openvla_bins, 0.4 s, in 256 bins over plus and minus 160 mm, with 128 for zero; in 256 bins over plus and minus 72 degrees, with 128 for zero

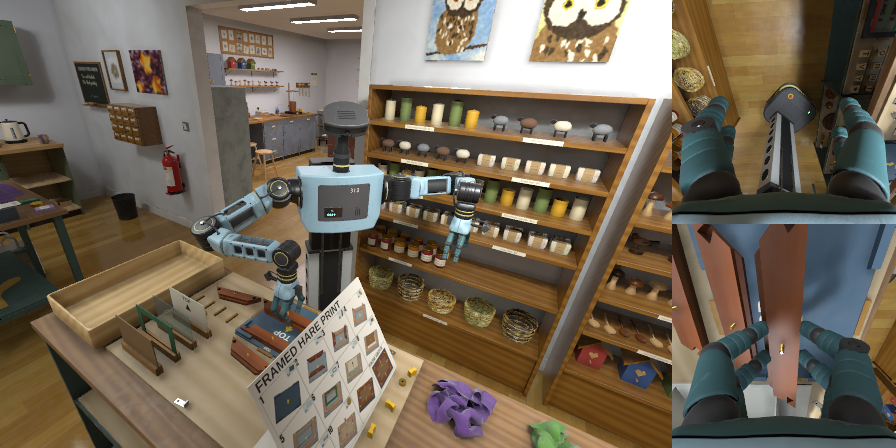R -155 289 1015, -5 91 41, 52 -33 79, 28, tips 19 -22 130, 19 22 131, -19 22 131, -19 -22 131. L 430 95 1131, -4 90 42, -57 33 -76, 112, tips 19 66 131, 19 -66 131, -19 -66 131, -19 66 131. Base. Camera 787, 4 -91 -42

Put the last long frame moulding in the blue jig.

151 118 168 128 128 128 30 128 128 128 128 128 128 128 128 128 128 128 128 128 128 128 128 128 128 255 128 128 128 128 128 128 128 128 128 128 128 128 128 128 128
